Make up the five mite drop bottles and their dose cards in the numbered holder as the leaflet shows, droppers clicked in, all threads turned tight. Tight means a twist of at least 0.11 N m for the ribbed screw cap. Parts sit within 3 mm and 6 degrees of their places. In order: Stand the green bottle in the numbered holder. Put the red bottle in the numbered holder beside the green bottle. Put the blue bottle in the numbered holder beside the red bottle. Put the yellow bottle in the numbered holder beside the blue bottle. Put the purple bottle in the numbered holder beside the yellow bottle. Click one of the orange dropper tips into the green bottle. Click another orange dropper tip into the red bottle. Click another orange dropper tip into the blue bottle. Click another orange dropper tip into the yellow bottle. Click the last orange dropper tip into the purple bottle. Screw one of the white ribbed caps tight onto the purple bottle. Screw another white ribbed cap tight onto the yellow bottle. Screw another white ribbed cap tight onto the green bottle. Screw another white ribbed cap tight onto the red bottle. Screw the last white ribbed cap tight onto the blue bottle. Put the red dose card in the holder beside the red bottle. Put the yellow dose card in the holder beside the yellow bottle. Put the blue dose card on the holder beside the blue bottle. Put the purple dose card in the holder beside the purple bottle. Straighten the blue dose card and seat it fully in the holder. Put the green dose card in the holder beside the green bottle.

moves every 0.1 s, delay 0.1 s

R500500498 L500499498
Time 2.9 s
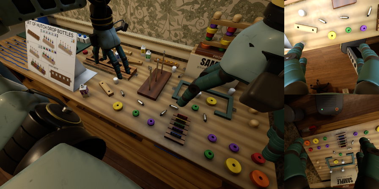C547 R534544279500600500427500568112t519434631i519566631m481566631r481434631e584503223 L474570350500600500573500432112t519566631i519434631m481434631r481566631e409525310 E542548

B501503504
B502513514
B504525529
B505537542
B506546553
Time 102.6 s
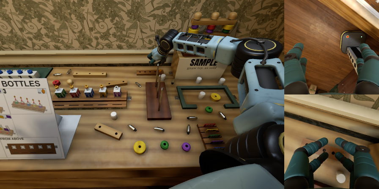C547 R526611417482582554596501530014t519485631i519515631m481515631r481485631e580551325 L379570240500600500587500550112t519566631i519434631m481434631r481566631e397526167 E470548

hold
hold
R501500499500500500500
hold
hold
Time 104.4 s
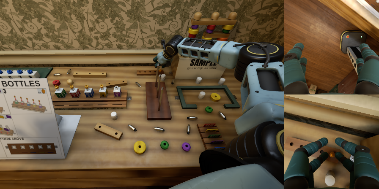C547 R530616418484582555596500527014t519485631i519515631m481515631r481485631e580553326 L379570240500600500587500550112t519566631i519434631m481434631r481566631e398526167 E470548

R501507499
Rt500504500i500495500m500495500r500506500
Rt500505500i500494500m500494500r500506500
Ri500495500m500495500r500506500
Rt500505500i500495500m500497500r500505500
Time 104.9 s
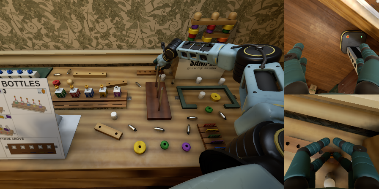C547 R530619418484582555596500527001t519491631i519508631m481509632r481491632e580553326 L379570240500600500587500550112t519566631i519434631m481434631r481566631e398526167 E470548

Rt500501500i500498499m500497499r500503499
Rt500503498i500494497m500492496r500508496
Rt500502499i500495498m500493497r500506497
Rt500502499i500496498r500506497
hold
Rt500501499i500498498m500495497r500505497
Rt500497500i500503500m500500499r500499499
Rt500493500i500508500m500506499r500494499
Rt500492501i500509501m500507500r500492500
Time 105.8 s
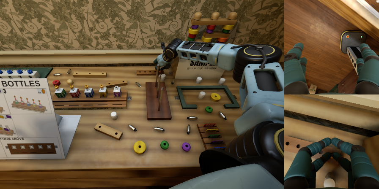C547 R530619418484582555596500527002t519490631i519508631m481510631r481490631e580554326 L379570240500600500587500550112t519566631i519434631m481434631r481566631e398526167 E470548

Rm500507500r500493500
Rt500497500m500504500r500496500
Ri500502500
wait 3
R500500499t500502499i500496498m500497499r500503499
R500501499500499500500t500504499i500493498m500494498r500506498
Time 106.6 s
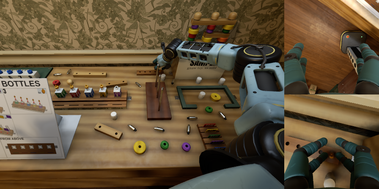C547 R530619418484582555596500527015t519484631i519515631m481516631r481484631e580554326 L379570240500600500587500550112t519566631i519434631m481434631r481566631e398526167 E470548

Rt500504500i500495500m500496500r500504500
Rt500503501m500497501r500503501
Rt500503501i500498501m500498501r500502501
Rt500504501i500496501m500497501r500503501
Rt500505500i500496500m500496500r500504500
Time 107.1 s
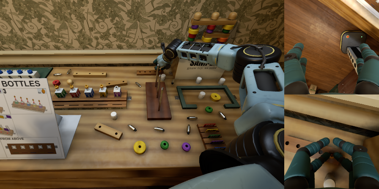C547 R530619418484582555596500528003t519490631i519509631m481511631r481489631e580554326 L379570240500600500587500550112t519566631i519434631m481434631r481566631e398526167 E470548

Rt500506500i500495500m500496500r500504500
Rm500499500r500505500
Rt500503498i500496498m500495498r500504498
Ri500495498r500505498
Ri500495497
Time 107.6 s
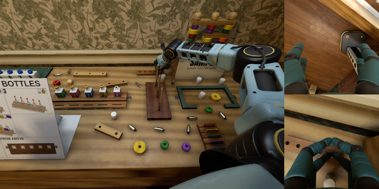C547 R530619418484582555596500528000t519494631i519507631m481509631r481492631e580554326 L379570240500600500587500550112t519566631i519434631m481434631r481566631e398526167 E470548

Rr500504498
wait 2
R494484498500499500500e497491500
R483469496500498500500
R461458492500496500500
R440457487500495500500
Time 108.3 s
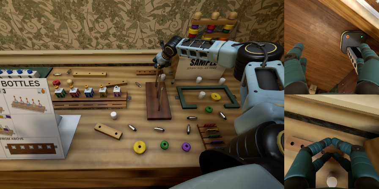C547 R525612417483582555596500529000t519493631i519506631m481509631r481492631e579550326 L379570240500600500587500550112t519566631i519434631m481434631r481566631e397526167 E470548

R424461479500494500500t500502499i500497498
R418466471500493500500e465485511
R418471460500493500500e466483509
R422476450500493500500e470483506
R429479440500493500500e474484504
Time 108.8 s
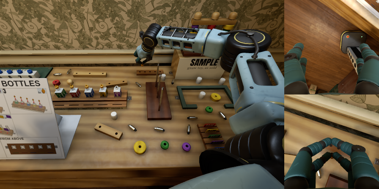C547 R495599406479582553593500537000t519493630i519506630m481509631r481492631e568544330 L379570240500600500587500550112t519566631i519434631m481434631r481566631e398526167 E470548

R436483431500492500500e480486502
R445487423500492500500e484488501
R454492418500492500500e488488500
R466499420499493500500e491492500
R476505428499493500500e493494500
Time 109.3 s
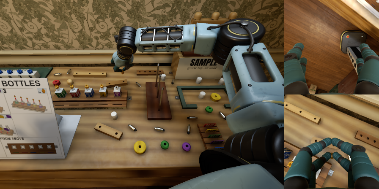C547 R473595378474582552589499546000t519493630i519506630m481509631r481492631e562539331 L379570240500600500587500550112t519566631i519434631m481434631r481566631e398526167 E470548

R487507450
R494506472
R499503489
hold
hold
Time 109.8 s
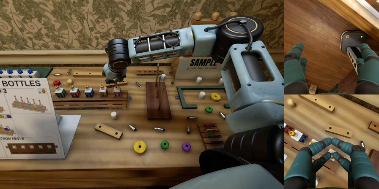C547 R469597365472582550587500550000t519493630i519506630m481509631r481492631e560539331 L379570241500600500587500550112t519566631i519434631m481434631r481566631e398526167 E470548

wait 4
R502500500
hold
hold
hold
R501501500
R501503500
R501506500
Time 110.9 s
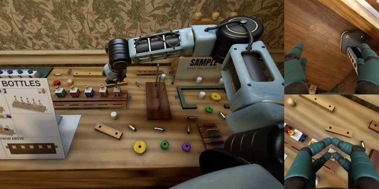C547 R469597365472582550587500550000t519493630i519506630m481509631r481492631e560539331 L379570240500600500587500550112t519566631i519434631m481434631r481566631e398526167 E470548

R502507500
R502507499
R502506499
R501504499
Ri500497499
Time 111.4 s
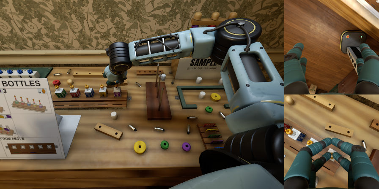C547 R470600365472582550587500550000t519493630i519506630m481509631r481492631e560540331 L379570240500600500587500550112t519566631i519434631m481434631r481566631e398526167 E470548

hold
hold
Rt500500499i500498499m500496498r500503498
Rt500497500i500502500m500500499r500499499
Rt500493501i500507501m500504500r500495500
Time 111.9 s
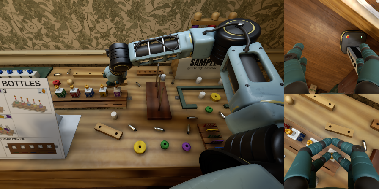C547 R470600365472582550587500550000t519492630i519507630m481509631r481491631e560540331 L379570241500600500587500550112t519566631i519434631m481434631r481566631e398526167 E470548

Rt500493501i500508501m500505500r500494500
Rm500505501r500495501
Ri500503500
R502499499r500499500
hold
R503499498
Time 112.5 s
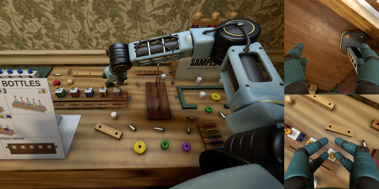C547 R470600365472582550587500550013t519485631i519514631m481515631r481485631e560540331 L379570240500600500587500550112t519566631i519434631m481434631r481566631e398526167 E470548

R502499499
hold
hold
Rt500505500i500495500m500494500r500504500
hold
Rt500505500i500495500m500494499r500504500
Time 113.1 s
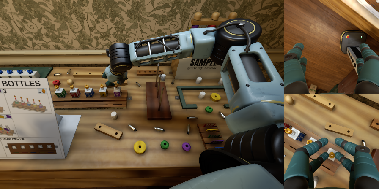C547 R470600365472582550587500550009t519488631i519513631m481513632r481487631e561540331 L379570240500600500587500550112t519566631i519434631m481434631r481566631e398526167 E470548

Rt500505500i500495500m500494499r500504500
Rt500505500i500495500m500494500r500504500
Rt500505500i500495500m500495500r500500501
Rt500502499i500497498m500495498r500504498
Rt500502498i500496497r500505497
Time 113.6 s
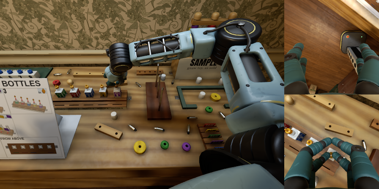C547 R470600365472582550587500550000t519494632i519507632m481508632r481489632e561540331 L379570241500600500587500550112t519566631i519434631m481434631r481566631e398526167 E470548

Rm500496497r500506497
Ri500497498
hold
Ri500497499
hold
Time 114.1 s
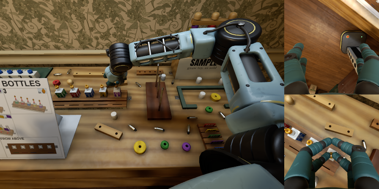C547 R470600365472582550587500550000t519494630i519507630m481508631r481490631e561540331 L379570240500600500587500550112t519566631i519434631m481434631r481566631e398526167 E470548

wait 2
R500500499
R500502499
R500504499
R500507499
R501509499
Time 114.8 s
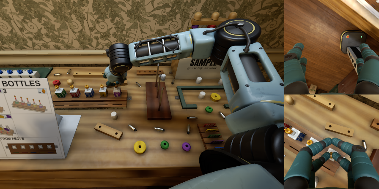C547 R470600365472582550587500550000t519494630i519507630m481508631r481490631e560541331 L379570241500600500587500550112t519566631i519434631m481434631r481566631e398526167 E470548

R501510499
R501511500
Rr500504499
R500509501
hold
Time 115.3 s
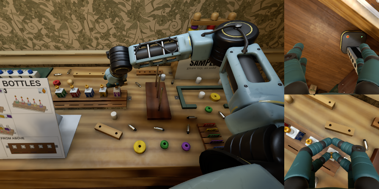C547 R469602366472582550587500550000t519494630i519507630m481508630r481491630e560542332 L379570241500600500587500550112t519566631i519434631m481434631r481566631e397526168 E470548

hold
hold
R501501499
R501497499
R501494499
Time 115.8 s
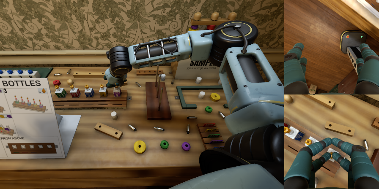C547 R469602365472582549587500550000t519494630i519507630m481508631r481490630e560541332 L379570241500600500587500550112t519566631i519434631m481434631r481566631e397526167 E470548

R501492499
R501492499
Rm500495498
hold
hold
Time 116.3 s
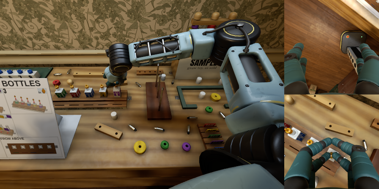C547 R469600365472582550587500550000t519494630i519507630m481508631r481490631e560541331 L379570240500600500587500550112t519566631i519434631m481434631r481566631e398526167 E470548

hold
R501502500
R501503499t500501499
R501504499t500499500i500499499m500498499r500502499
R501503499t500495501i500504501m500503500r500498500e498499500
Rt500492501i500508501m500506500r500495500e498499500
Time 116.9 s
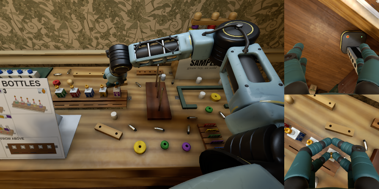C547 R469601365472582550587500550000t519492631i519508630m481509631r481490631e560541331 L379570240500600500587500550112t519566631i519434631m481434631r481566631e398526167 E470548

Rm500507500r500495500
Rm500505500
hold
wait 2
R503483500500497500500
R506465499499493500500t500495500i500505500m500505500r500495500
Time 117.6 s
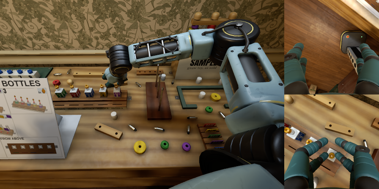C547 R469601365472582550587500550013t519485631i519515631m481515631r481485631e560541331 L379570240500600500587500550112t519566631i519434631m481434631r481566631e398526167 E470548

R519446497497484498500e530484490
R534436495495475496500e544485485
R554440493494466494500
R570450492493461493500
R583467492493458492500
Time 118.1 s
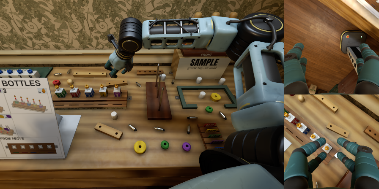C547 R480581363464586537570499571023t519480631i519519631m481520631r481480631e578537325 L379570240500600500587500550112t519566631i519434631m481434631r481566631e398526167 E470548

R589481494494457491500
R592492496495458490500
R593501498496459489500
R593508501497459489500
R592513504498460489500
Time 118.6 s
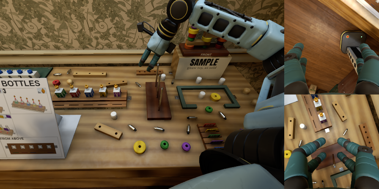C547 R514576361462592510522498598023t519480631i519520631m481520631r481480631e597546313 L379570241500600500587500550112t519566631i519434631m481434631r481566631e397526167 E470548

R591517508499461489500
R590521511500461489500
R590523514501462489500
R589526517503462489500
R587528519504463489500
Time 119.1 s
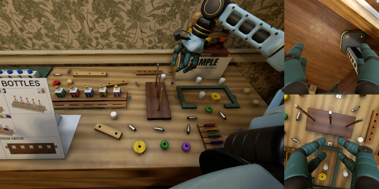C547 R548583365473596493470498595023t519480631i519520631m481520631r481480631e604551306 L379570241500600500587500550112t519566631i519434631m481434631r481566631e397526167 E470548

R586530522505463490500
R584532524506463490500
R583533527506462490500
R582535530508462491500
R581536532509461492500
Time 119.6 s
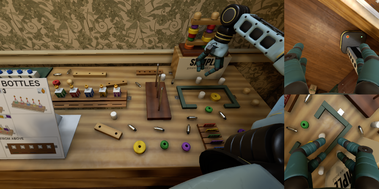C547 R581595374488599491428498569023t519480631i519520631m481520631r481480631e604552306 L379570241500600500587500550112t519566631i519434631m481434631r481566631e397526167 E470548

R579538534510460493500
R576539535511459493500e485498518 Le500500500
R568539533512457494500e482499520
R559536529513458494500
R541524520511468495500
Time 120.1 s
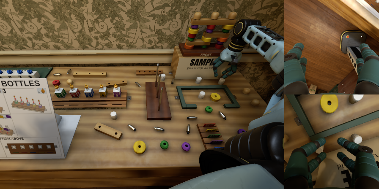C547 R609610387496600500402497522023t519480631i519520631m481520631r481480631e598552312 L379570241500600500587500550112t519566631i519434631m481434631r481566631e397526167 E470548

R524513511
hold
R504501501
hold
hold
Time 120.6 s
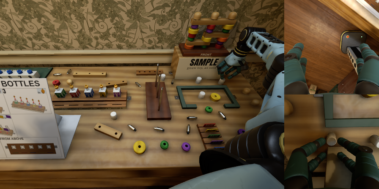C547 R617615391499600507400499500023t519480631i519520631m481520631r481480631e597553314 L379570241500600500587500550112t519566631i519434631m481434631r481566631e397526167 E470548

R500503497
R500507494500501499500
R500513494
R500517495
R500518497
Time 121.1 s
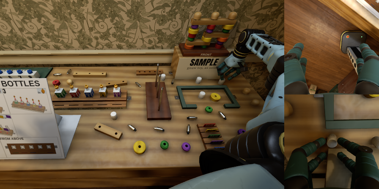C547 R617618390500600507400500500023t519480631i519520631m481520631r481480631e598554313 L379570241500600500587500550112t519566631i519434631m481434631r481566631e397526167 E470548

R500515499t500506500i500494500m500495500r500505500
R500510499
R500506499t500506500i500494500
Rt500506500i500494500m500495500r500505500
Rt500506500i500494500m500495500r500505500
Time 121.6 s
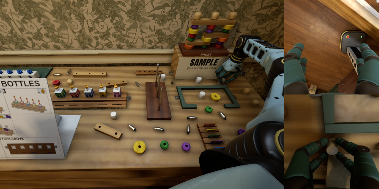C547 R617623390500600507400500500011t519487631i519514631m481516631r481484631e597555313 L379570241500600500587500550112t519566631i519434631m481434631r481566631e397526167 E470548

Rt500506500i500494500m500495500r500505500
Rt500506500i500494500m500495500r500505500
Ri500494500m500495500r500505500
Rm500495500r500505500
Rm500495500r500505500
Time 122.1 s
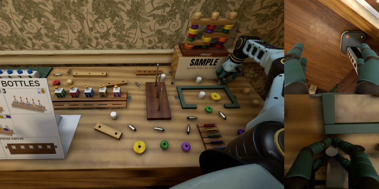C547 R617623390500600507400500500000t519494632i519507632m481509631r481491631e597555313 L379570241500600500587500550112t519566631i519434631m481434631r481566631e397526167 E470548

Rt500504498i500494497m500497498r500503498
R499499498t500508496i500490495m500493496r500507496
Rm500493496r500507496
Ri500489495m500493497r500507497
Rt500505498i500492496m500496498r500504498
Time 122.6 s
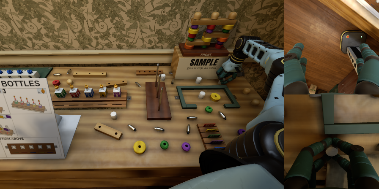C547 R617623390500600507400500500000t519495631i519507632m481506630r481493630e598555313 L379570241500600500587500550112t519566631i519434631m481434631r481566631e397526167 E470548

hold
hold
R494481495500492500500
R486463491500484500500
R470448481500474501500
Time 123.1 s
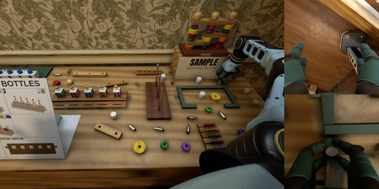C547 R616621389500600507400500497000t519495631i519507632m481506630r481493630e600554311 L379570241500600500587500550112t519566631i519434631m481434631r481566631e397526167 E470548

R456442472500467500500t500506498i500491496m500495498r500505498
R443442465499463500500i500490496m500494498r500506498
R435444463499462499500t500507497i500489495r500507497
R429449462499462500500
R426453463499462500500m500494497
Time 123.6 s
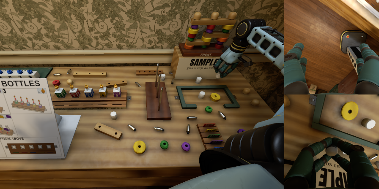C547 R597600379498600506411501455000t519495631i519507632m481506630r481493630e608554300 L379570241500600500587500550112t519566631i519434631m481434631r481566631e397526167 E470548

R423456464499463500500
R421459466498463500500
R418462469498463500500
R416465471498462500500
R413468474498462500500e475480531 Le500500500
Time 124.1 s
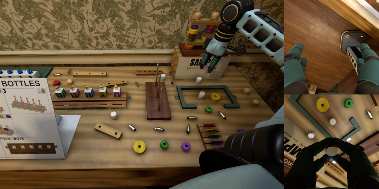C547 R567584367496600504442502418000t519495631i519507632m481506630r481494630e606552303 L379570241500600500587500550112t519566631i519434631m481434631r481566631e397526167 E470548

R412471477498462500500
R411473480499462500500
R410476483499462500500
R408480486499461500500
R406484490499460500500e437471536
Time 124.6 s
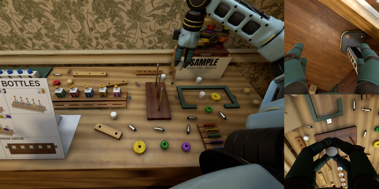C547 R533573360496600501489501401000t519495631i519507632m481506630r481494630e591542318 L379570241500600500587500550112t519566631i519434631m481434631r481566631e397526167 E470548

R405489494500460500500e430474533
R404495497500459500500e423478528
R405505500500458501500e419486523
R407515503500458501500e417494517
R413530505501458501500
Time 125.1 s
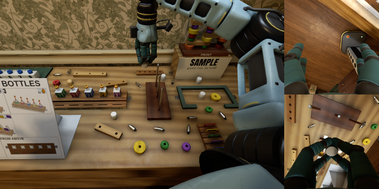C547 R498570359498600498542499409000t519495631i519507632m481506630r481494630e562534329 L379570241500600500587500550112t519566631i519434631m481434631r481566631e398526167 E470548

R422544507501459501500
R441558505502464501500
R460562504502470501500
R479549502502480502500
hold
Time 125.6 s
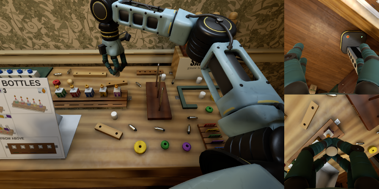C547 R473588362500600498580499439000t519495631i519507632m481506630r481494630e542541331 L379570240500600500587500550112t519566631i519434631m481434631r481566631e398526167 E470548

hold
R500504499t500505497i500490496m500495498r500505498
Rt500505498i500492497m500496499r500504499
hold
hold
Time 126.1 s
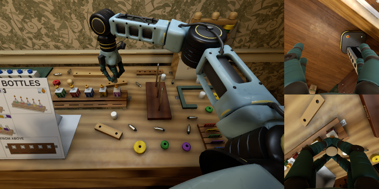C547 R471593362498600499583501445000t519495631i519507632m481506630r481493630e542543332 L379570240500600500587500550112t519566631i519434631m481434631r481566631e398526167 E470548

hold
R502500500
R503500500
hold
hold
hold
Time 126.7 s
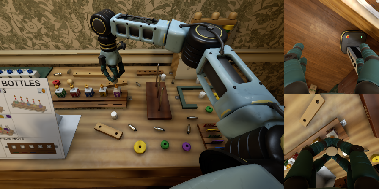C547 R471593362498600499583501445000t519495631i519507632m481506631r481493631e542543332 L379570240500600500587500550112t519566631i519434631m481434631r481566631e398526167 E470548

R503505500500496499500
R504510500501493498500e498500500
R504516499501493498500
R503518499
R502518499
R501516500
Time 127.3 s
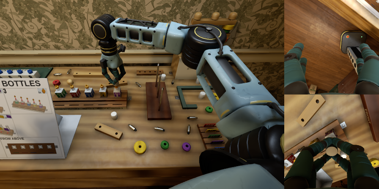C547 R472599362500600499587499450000t519495631i519507632m481506631r481493631e542544332 L379570240500600500587500550112t519566631i519434631m481434631r481566631e398526167 E470548

R501513499
R501509499
R501505499
hold
hold
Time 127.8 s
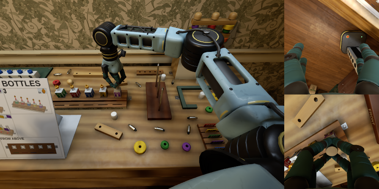C547 R472603362500600499587499450000t519495631i519507632m481506631r481493631e542546332 L379570240500600500587500550112t519566631i519434631m481434631r481566631e398526167 E470548

hold
R502500500500523501500t499508496i500487494m500492496r500509496
R502500501501546501500t499511494i500482491m500487493r500514493
R502500501501566501500i500481490m500486492e500497500
R502500500500574500500t500513493i500480489m500484491r500516491
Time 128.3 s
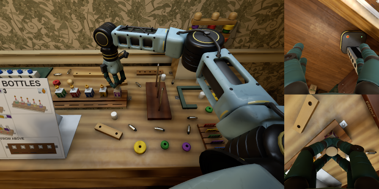C547 R472603362500600500564500423000t519495631i519506632m481506630r481494630e543546332 L379570240500600500587500550112t519566631i519434631m481434631r481566631e398526167 E470548

R502500500500577500500t500514493i500478488m500482490r500518490
R501500500499578500500t500515492i500476486m500481489r500520489e497496499
R501500500499578500500
R501500499499578500500r500519489
R501500499500578500500e498496499
